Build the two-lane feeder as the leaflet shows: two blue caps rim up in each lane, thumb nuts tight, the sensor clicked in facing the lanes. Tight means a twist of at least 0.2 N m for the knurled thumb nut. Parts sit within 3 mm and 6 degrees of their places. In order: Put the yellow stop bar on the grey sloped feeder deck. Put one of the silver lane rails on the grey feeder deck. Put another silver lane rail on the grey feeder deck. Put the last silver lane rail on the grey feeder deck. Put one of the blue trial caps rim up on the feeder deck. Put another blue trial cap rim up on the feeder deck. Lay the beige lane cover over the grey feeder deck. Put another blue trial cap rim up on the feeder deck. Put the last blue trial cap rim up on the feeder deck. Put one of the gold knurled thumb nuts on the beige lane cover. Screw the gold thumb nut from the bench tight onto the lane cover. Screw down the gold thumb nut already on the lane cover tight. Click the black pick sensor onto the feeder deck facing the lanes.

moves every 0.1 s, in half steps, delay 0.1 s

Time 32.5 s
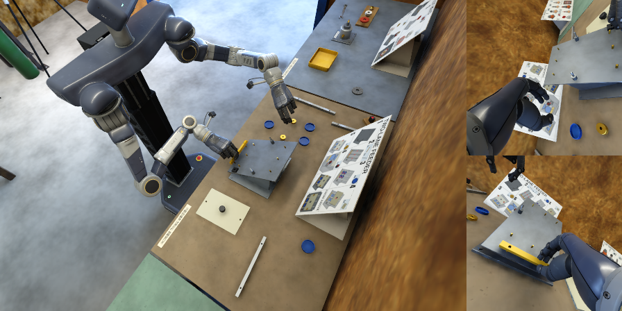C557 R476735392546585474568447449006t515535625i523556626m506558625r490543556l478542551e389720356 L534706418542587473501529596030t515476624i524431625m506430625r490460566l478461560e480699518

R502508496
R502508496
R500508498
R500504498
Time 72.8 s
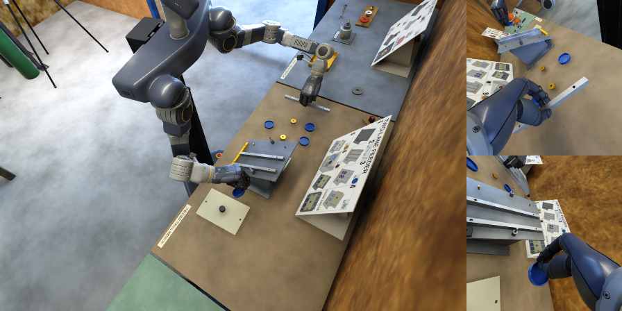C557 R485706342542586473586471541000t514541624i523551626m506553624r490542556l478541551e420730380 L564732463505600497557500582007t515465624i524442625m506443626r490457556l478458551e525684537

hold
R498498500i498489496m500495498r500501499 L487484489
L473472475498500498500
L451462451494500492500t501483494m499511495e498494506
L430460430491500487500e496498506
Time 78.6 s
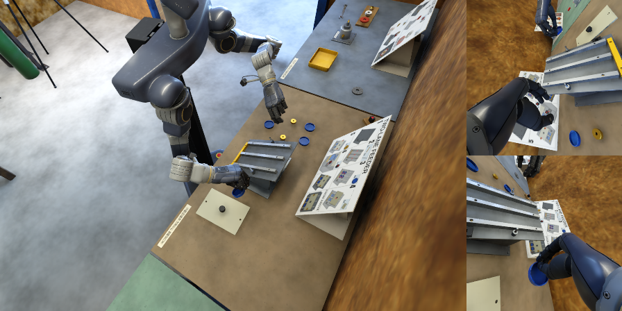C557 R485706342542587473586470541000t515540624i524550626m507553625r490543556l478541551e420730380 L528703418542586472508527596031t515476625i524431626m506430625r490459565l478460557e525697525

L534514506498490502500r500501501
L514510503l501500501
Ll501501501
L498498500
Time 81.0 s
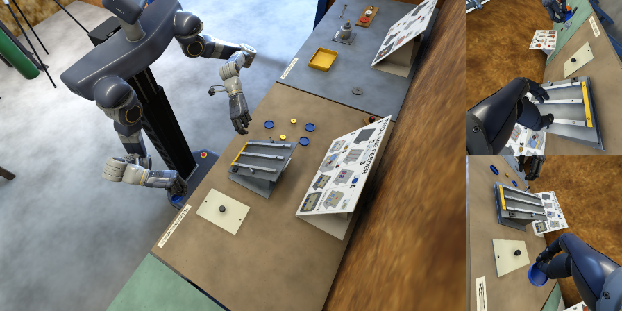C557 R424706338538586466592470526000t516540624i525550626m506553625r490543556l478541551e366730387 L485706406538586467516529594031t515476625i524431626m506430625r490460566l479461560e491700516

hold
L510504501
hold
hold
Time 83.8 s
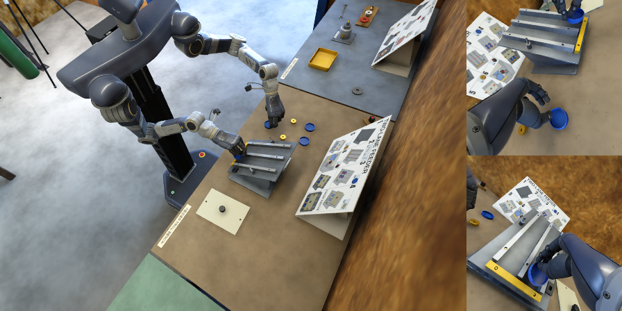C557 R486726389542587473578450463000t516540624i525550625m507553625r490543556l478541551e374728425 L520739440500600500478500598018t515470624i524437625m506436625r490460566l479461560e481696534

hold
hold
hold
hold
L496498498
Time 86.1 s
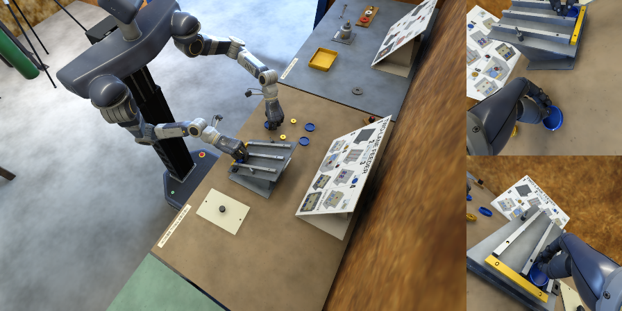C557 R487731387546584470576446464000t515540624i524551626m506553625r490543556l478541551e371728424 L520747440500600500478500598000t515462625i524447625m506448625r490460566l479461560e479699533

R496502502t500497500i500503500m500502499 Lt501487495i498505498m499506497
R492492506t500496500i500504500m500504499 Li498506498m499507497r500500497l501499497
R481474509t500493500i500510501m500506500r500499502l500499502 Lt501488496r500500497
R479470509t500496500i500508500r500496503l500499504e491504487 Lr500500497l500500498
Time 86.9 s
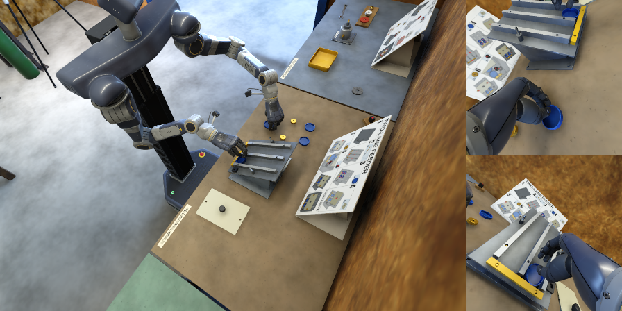C557 R484726389546584470576446464012t515533624i524561626m507560625r490541561l478540556e369730414 L520747440500600500478500598000t515460624i523447625m506449625r491460559l479460553e479699533

Rr500501503l500500502e504506454
Rr500500502e504504464 Lr499499499l500499499
Rl500500501e503504472
Re503502478
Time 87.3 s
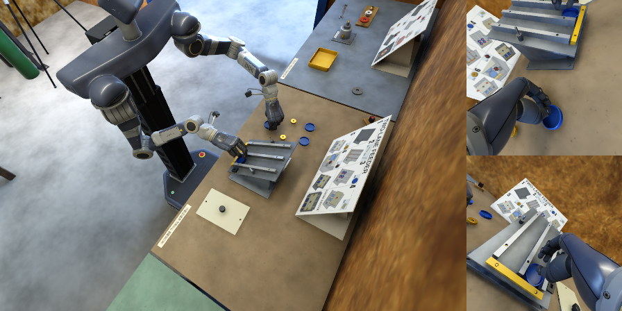C557 R484727389546584470576446464012t515533624i524561625m507560625r490541565l479539559e370731406 L520748440500600500478500598000t515460624i523447625m506449625r490459557l478459552e479699533

R498498498r500499501 Lr500499499l500499499
Re503502484
hold
hold
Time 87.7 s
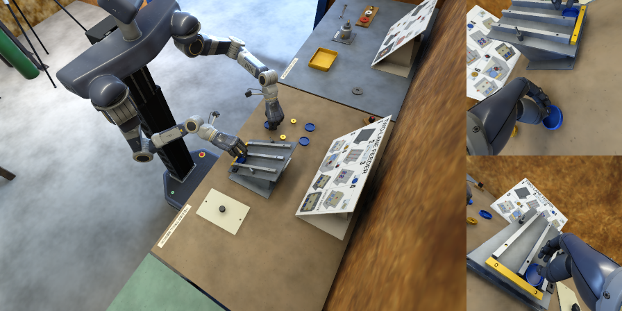C557 R484726388545584470576446464012t515533624i524561625m507560625r490540566l479539560e370731404 L520748440500600500478500598000t515461624i523447625m506449625r490458556l478458551e479699533

Re501500490
hold
R492494500502502500500t500494500i500505500m500506500
R476476491506506502500t500487500i500512500m500513500
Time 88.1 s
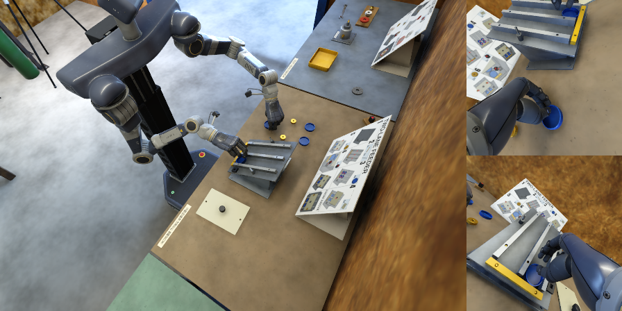C557 R484726389545584470576446464013t515533624i524561625m507561625r490540566l479539560e370731402 L520748440500600500478500598000t515461624i523447625m506449625r490458556l478458551e479699533

R459460480512512505500
R445464451522524509500t500493500
R436476423527532513500
R439490405531536518500
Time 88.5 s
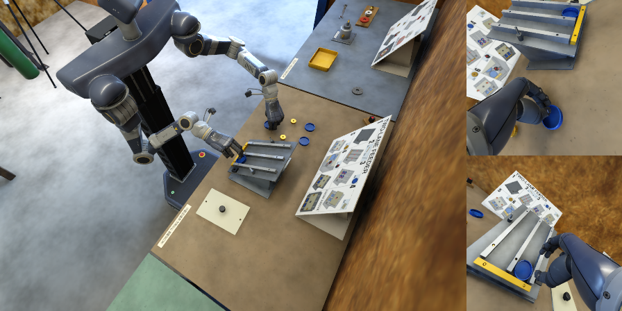C557 R477720383540588474573453451036t515521624i524572625m507573625r490540566l479539560e372732402 L520747440500600500478500598000t515461624i523447625m506449625r490458556l478458551e479699533

R448502393531538520500e555502475
R460516388527540521500
R474530390525540521500
R484540389523542523500 Lt500488496i500506498r500499500
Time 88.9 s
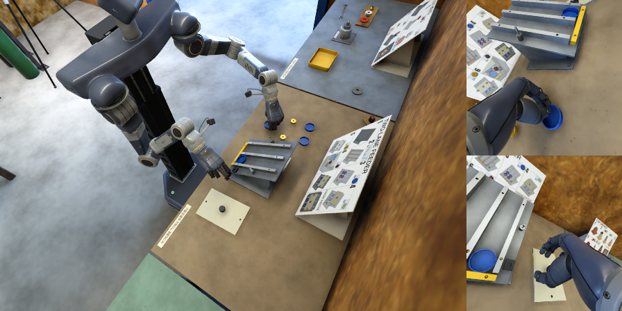C557 R464722359519598488558479421037t515520624i524573625m507573625r490540566l479539560e385731395 L520747440500600500478500598000t515461624i523447625m506449625r490458556l478458551e479699533

R493546400519538521500
R498544418513530519500
R497540440509522515500
R498532466504512506500
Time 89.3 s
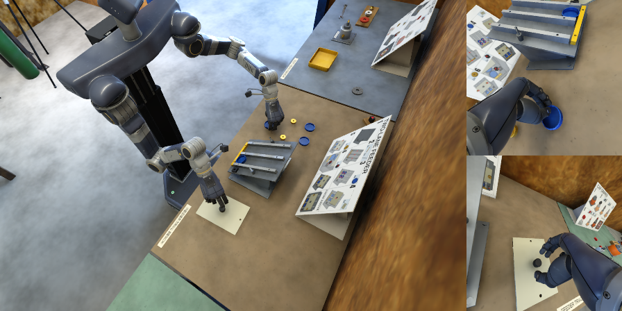C557 R462732339502600499538499407037t515520624i524573625m507573625r490540566l479539560e394729387 L520747440500600500478500598000t515461624i524447625m506449625r490457556l478458551e479699533

R497524484500504502500
hold
R498504500
hold
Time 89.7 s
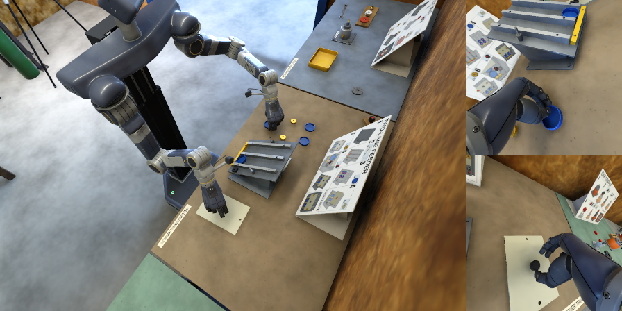C557 R462736336500600500534500406037t515520624i524573625m507573625r490540566l479539560e394729387 L520747440500600500478500598000t515461624i524447625m506449625r490457556l478458551e479699533

hold
R498498500
hold
hold
R498498500
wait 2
R498518502
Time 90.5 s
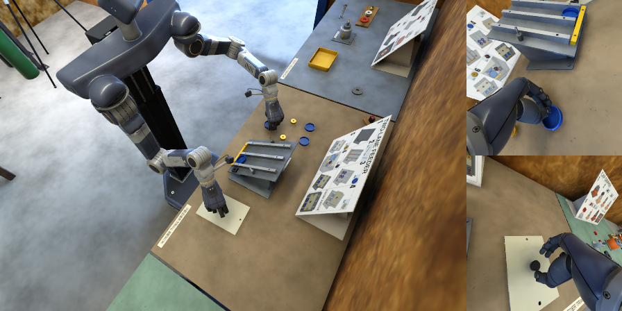C557 R462736336500600500534500406037t515520624i524573625m507573625r490540566l479539560e394729387 L520747440500600500478500598000t515461624i524447625m506449625r490457556l478458551e479699533

R498538502t500505500i500495500m500496500
R498540500t500506500m500495500
R498530500t500506500i500494500m500495500
R498516500t500505500i500494500m500495500
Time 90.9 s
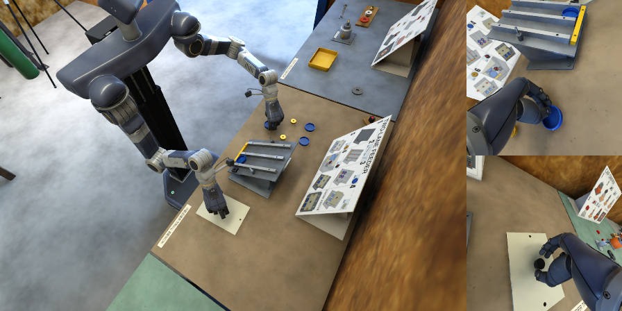C557 R462743336500600500535500406029t515525625i524569626m507569625r490540566l479539560e391730390 L520747440500600500478500598000t515461624i524447625m506449625r490457556l478458551e479699533

Rt500504500i500494500m500495500
Rt500499500i500494500m500495500
Rt500499500i500494500m500498500
Rt500506498i499497499m500498499
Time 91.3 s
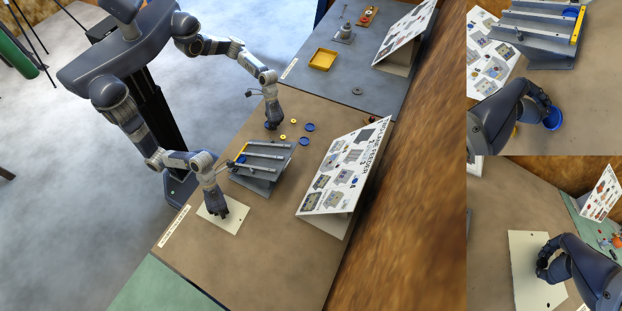C557 R462745336500600500534500406021t515527625i524562626m507564626r490540566l479539560e390730390 L520747440500600500478500598000t515461624i524447625m506449625r490457556l478458551e479699533

Rt501518495i498495498m499495498r500500498l500500498
Rt502521494i498494497m499493497r500500497l501500497
Rm500492497
R498496500i499491497m500491496r500500497l501501497 L498496500
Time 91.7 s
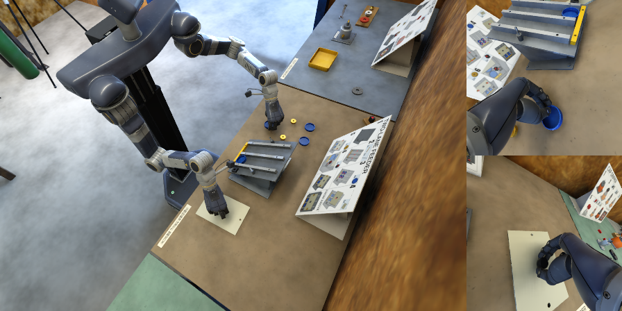C557 R462745336500600500534500406018t515530624i523562625m506564625r490540564l479539558e390730390 L520747440500600500478500598000t515461624i524447625m506449625r490457556l478458551e479699533

R498480500t502517495r500500497 L498482500
R498460502498496498500l500500498 L494464498498498498500
R500444506498488496500r500500497l500500498 L479446489494490494500
R499438510496482494500t502519494l500500498 L461434478491478487500t501487495i498505498
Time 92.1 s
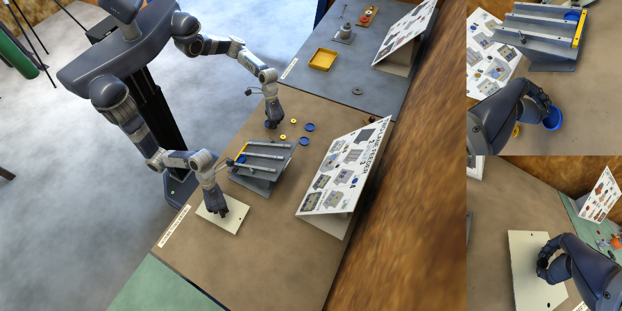C557 R462739336500600499537499407018t515530624i524561625m506564625r491540561l479540555e392730389 L520742439501600499477501597000t515461624i524447625m506449625r490457556l478458551e479698534

R498448508496484496500t502521493i498490497m500490496r500501497l500501498 L446428463487470481500
R498466506498490498500t502524491i498489496m500489495l500501498 L435428450483464479500
R500484502t502525491m499488495r499501498 L429438434479462479500
Ri498488496r499501499l500501498 L432450422475462479500
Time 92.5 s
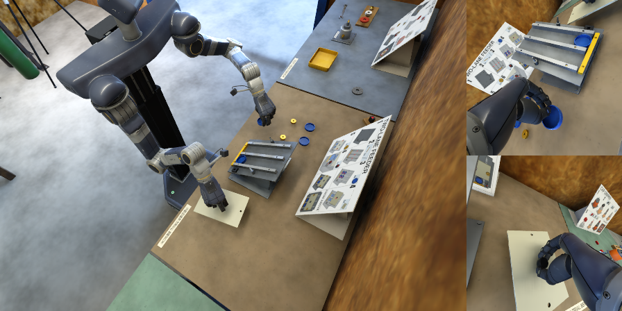C557 R463730338503600497545496411017t515530624i524561625m507564625r491541557l479541552e394729387 L508727430516598490456516588000t515460624i523447625m506449625r490457556l478458551e474707530

L434462414475462479500
L439472413475464481500
Ri498489496r500502499 L446486419475468485500
L460500432477474487500e460538420
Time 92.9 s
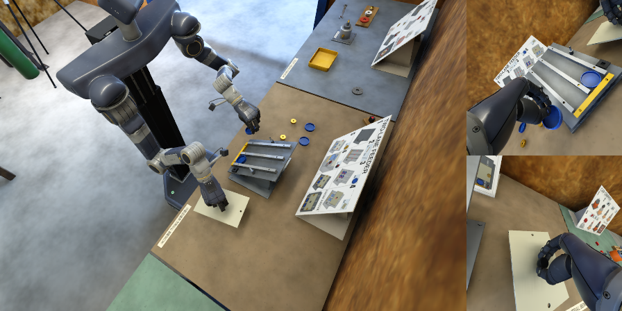C557 R463730337503600498545496411016t515530624i524560625m505564625r490542556l478542551e394729387 L495719411533592478438539568000t515460624i523447625m506449625r490457556l478458551e466723506

L479514449485482489500
L498526464490488493500
L507528478494494496500
L509524490
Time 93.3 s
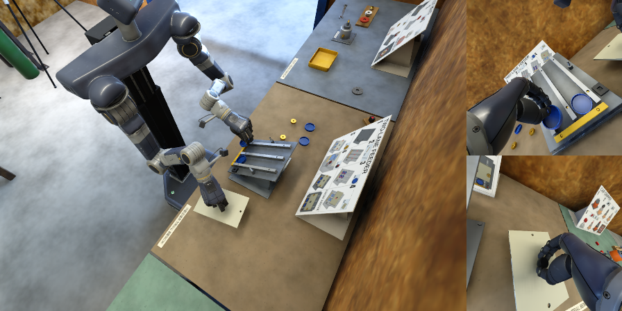C557 R463730337503600498545496411016t515530624i524560625m505564625r490543556l478542551e394729387 L492723400542587474433549555000t515460624i523447625m506449625r490457556l478458551e461726499

R498498502 L506514498
hold
hold
hold
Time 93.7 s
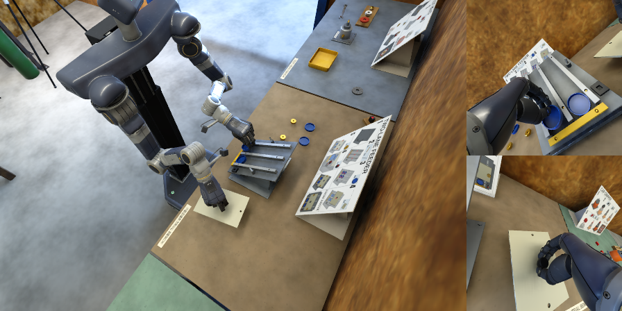C557 R463730337503600498545496411016t515530624i524560625m505564625r490543556l478542551e394729387 L493726399542587473433550555000t515460624i523447625m506449625r490457556l478458551e461727500

hold
hold
R500500502
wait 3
L498500506496500496500
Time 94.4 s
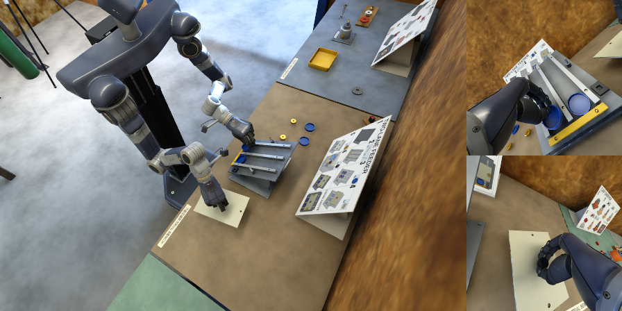C557 R463730338503600498545496411016t515530624i524560625m505564625r490543556l478542551e394729387 L493726399542587473433550555000t515460624i523447625m506449625r490457556l478458551e461726500

L496502506495500490500
L498504504496498492500
L498506502498498496500
L500508500500500498500
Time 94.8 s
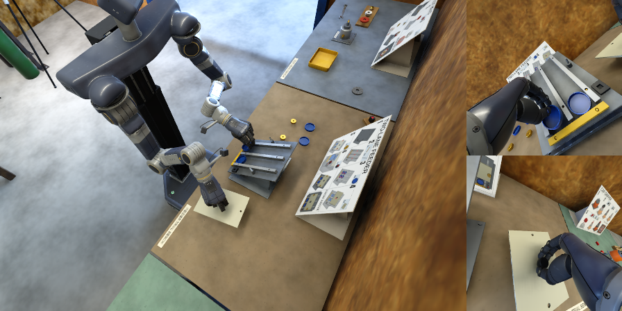C557 R463730338503600498545496411016t515530624i524560625m505564625r490543556l478542551e394729387 L493726400547584471435555553000t515460624i523447625m506449625r490457556l478458551e460726502

L504510498
L506510498
L506510498
L504510498
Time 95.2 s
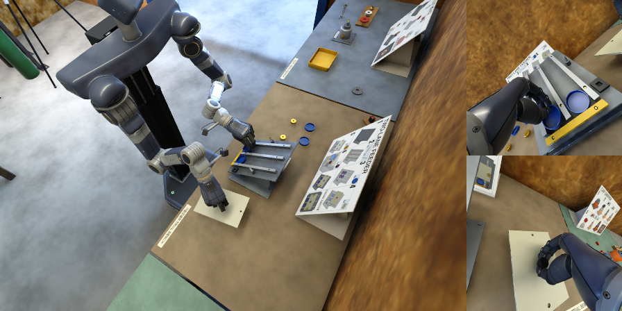C557 R463730338503600498545496411016t515530624i524560625m505564625r490543556l478542551e394729387 L494729399547583471436555553000t515460624i523447625m506449625r490457556l478458551e461726503

L504510498t501491497i499504498m500505497
Lt500497499i500501499m500502499
L498502502t500501500i500499500m500499500
Lt500502500i500498500m500498500
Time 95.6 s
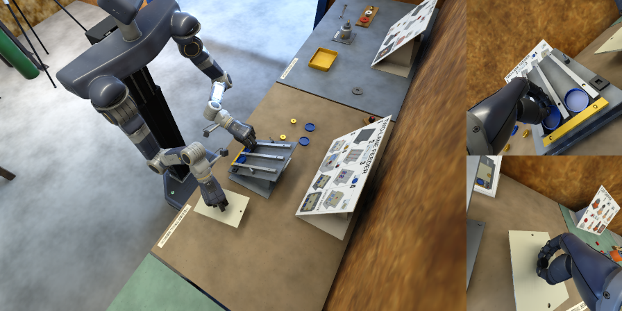C557 R463730338503600498545496411016t515530624i524560625m505564625r490543556l478542551e394729387 L495731399547583471436555553000t515461624i524446625m506448625r490457556l478458551e461726503

L494498504t500503500i500497500m500497500
L488484507t500504500i500496500m500496500
L483470513t500504500i500496500m500494500r500501502l500501501
L491466522t500505500i500494500m500492500r500500504l501502505
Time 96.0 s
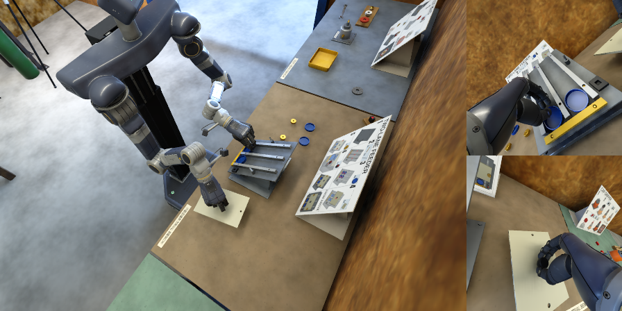C557 R463730338503600498545496411016t515530624i524560625m505564625r490543556l478542551e394729387 L493728400547583471436555553008t515465624i524442625m506443625r490457557l478458551e460726503

L508470530502500502500t500504500i500495500r500501504l500502503
L542478544507502510500r500502506l501502505
L573486558513506517500r500502505l500501504
L597494557517508521500r500501504e562454547
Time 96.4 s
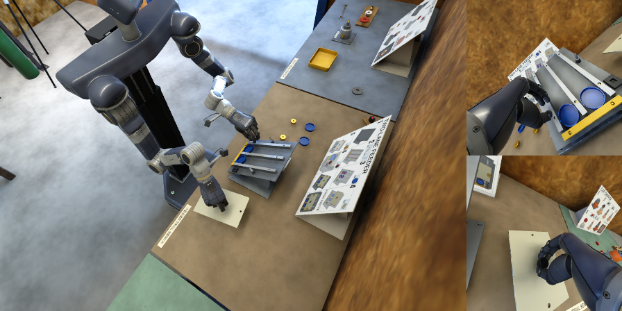C557 R463730337503600498545496411016t515530624i524560625m505564625r490543556l478542551e394729387 L501723409541588475433547557017t515469624i524437625m506437625r490460563l479461557e466722510

L610502548517508521500l500500502e574442540
R498498502 L615510530517508523500r500500502l501500502e581436524
L617516514517506523500e582430504
L618518498515506523500e581428486
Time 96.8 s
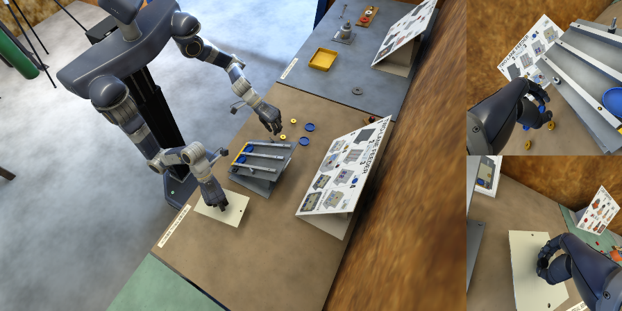C557 R463730338503600498545496411016t515530624i524560625m505564625r490543556l478542551e394729387 L526726417524596486430527566017t515469624i524437625m506437625r490460566l479461560e483708515

L619522490515508523500
L615528486515508523500
L609532486513506523500
L589532487509504519500
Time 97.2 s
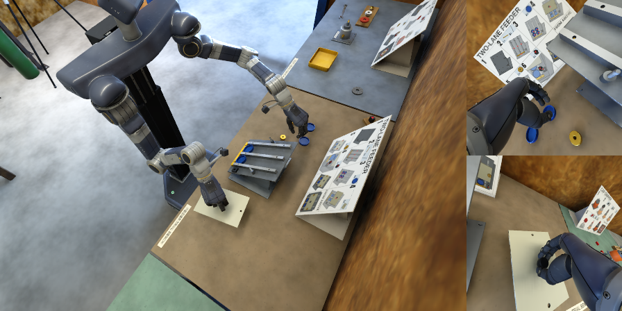C557 R463730338503600498545496411016t515530624i524560625m505564625r490543556l478542551e394729387 L552731414506600496431507572017t515469624i524437625m506437625r490460566l479461560e498694506

L567534492507504512500
L538534496506502506500
L516530499
L502520500
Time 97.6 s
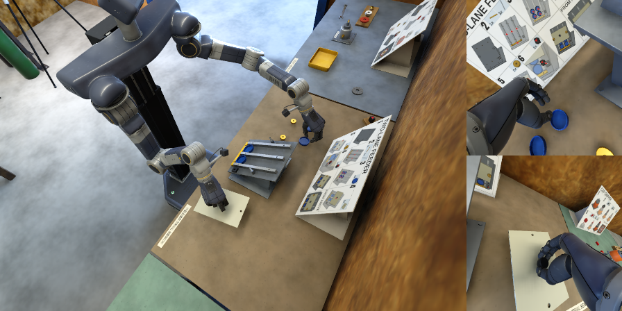C557 R463730338503600498545496411016t515530624i524560625m505564625r490543556l478542551e394729387 L562738413499600500432500574017t515469624i524437625m506437625r490460566l479461560e501691497

hold
L496502502
hold
hold
hold
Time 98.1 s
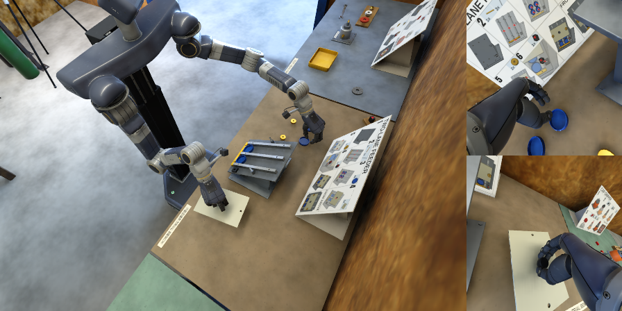C557 R463730338503600498545496411016t515530624i524560625m505564625r490543556l478542551e394729387 L562739413500600500432500573017t515469624i524437625m506437625r490460566l479461560e501692497

hold
L496498500
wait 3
L496520500e500502498
L498538502t500497500i500503500m500504500
Rt501524492i497488496m501487495 L498538502t500496500i500504500m500505500
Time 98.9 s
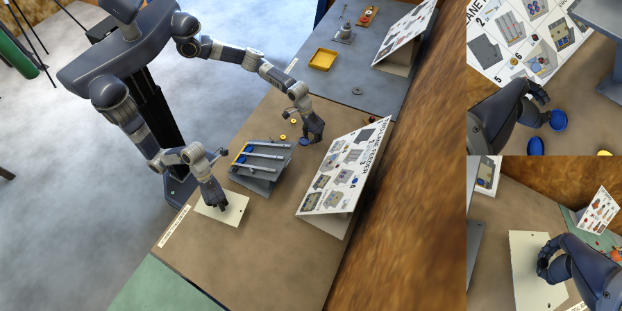C557 R463730338503600498545496411016t515530624i524560625m505564625r490543556l478542551e394729387 L562742413500600500432500574017t515469624i524437625m506437625r490460566l479461560e500693497

L498530500i500504500m500505500
L498516500t500497500i500504500m500505500
Lt500497500i500504500m500505500
Rt504524491 Lt500497500i500505500m500505500
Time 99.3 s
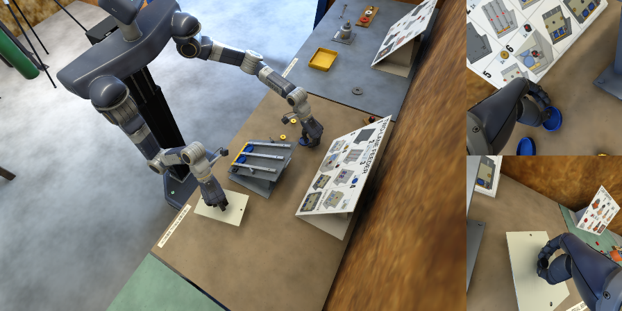C557 R463730338503600498546496411017t513530624i523560625m507564625r490543556l478542551e394729387 L562748413500600500432500574007t515465624i524442625m506444625r490460566l479461560e500694496

Lt500497500i500505500m500505500
Lt500497500i500505500
Lt499496500i500504500
Lt500499499i500501499m500502499
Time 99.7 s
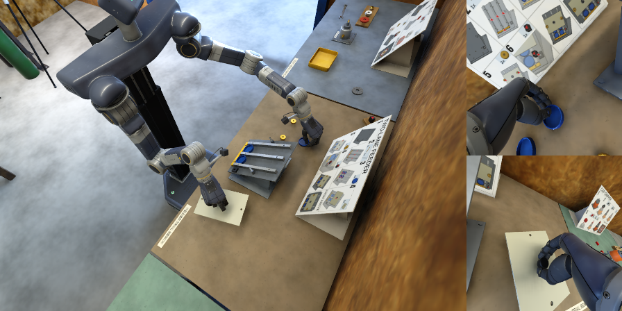C557 R463730338503600498545496411017t513530624i523560625m507564625r490543556l478542551e394729387 L562748413500600500432500574000t516462624i524447626m507449626r490460566l479461560e500694497

Lt500494498i499503499m499504498r500500498l500500499
Rt505524491m499487494 L496496502t501488495i498505497m499507496r500500497l500500497
L496480502t501491497i499504498m499505497
L494460500t501491497r500500497l501500497
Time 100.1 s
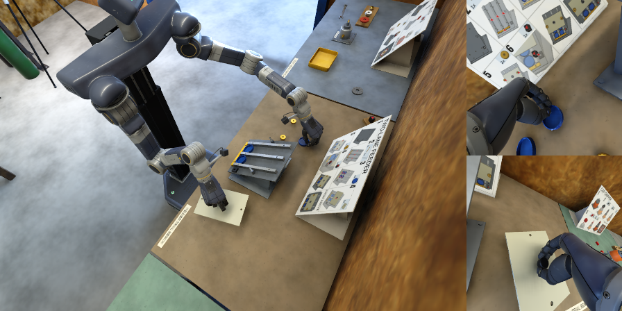C557 R463730338503600498545496411017t513530624i523560625m507564625r490543556l478542551e394729387 L562747413500600500432500573000t515461624i523449625m506450625r490460564l479461558e500694497

L478432495496500494500r500500497l501499497
L458414492493498490500r500500497e502486530
L439406489491494485500i499505498r500500497l500500498
L421404484489494483500t501490497i498505498m500505498r500500497l500500498
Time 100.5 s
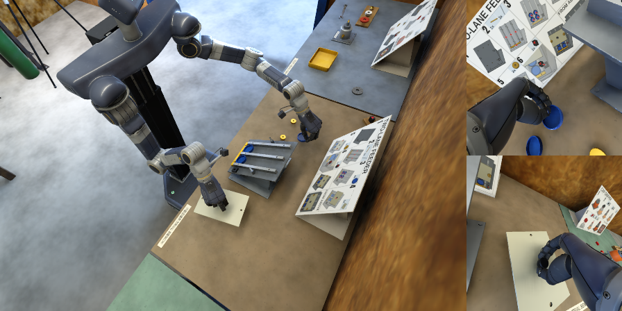C557 R463730338503600498546496411017t514530624i523560625m507564625r490543556l478542551e394729387 L556732411505600496431506572000t515460624i524448625m506450625r490460561l479460555e500692503

L411408479489494483500t501488496i498506498m500506497l500500498
L407414477489494485500r500499498l500499498
L401424473489494485500e505498490
Rt505524491 L396434468489494485500r499499498l500499499e507498474
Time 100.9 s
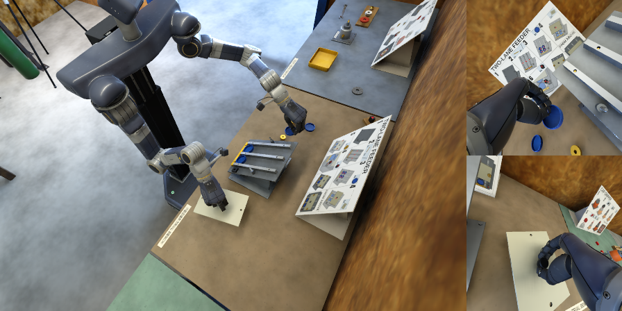C557 R463730338503600498545496411017t514530624i523560625m507564625r490543556l478542551e394729387 L537712407518598488430522568000t515460624i523448625m506450625r491459558l479460552e499693505

L388450462489494485500r499499499l500499499e506504456
L384470454489494485500e503510438
L385496448489496483500e496518426
L389518444489496485500r500498499e488524419
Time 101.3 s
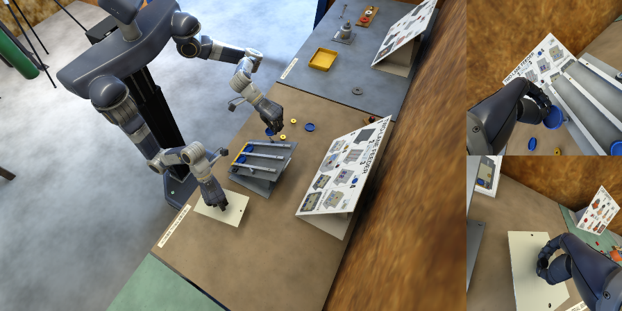C557 R463730338503600498545496411017t515530624i523560625m507564625r490543556l478542551e394729387 L514703398531593480430536562000t515460624i523448625m506450625r490458557l478458551e499695493

L399536443489494487500e480528419
L413546445491496487500e474528425
L442552455493498490500e475526449
L472554466496498494500e479522473
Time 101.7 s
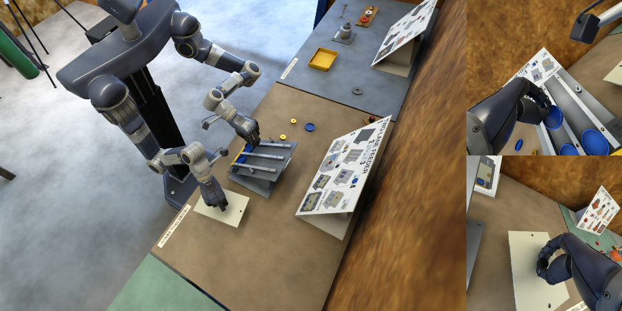C557 R463730338503600498545496411017t515530624i523560625m507564625r490543556l478542551e394729387 L494711385540588474432548556000t515460624i523448625m506450625r490457556l478458551e494701478

L495544480e488514491
L507530490t501492497i499505498m500504498e496508504
L506516498e500504506
L502504500
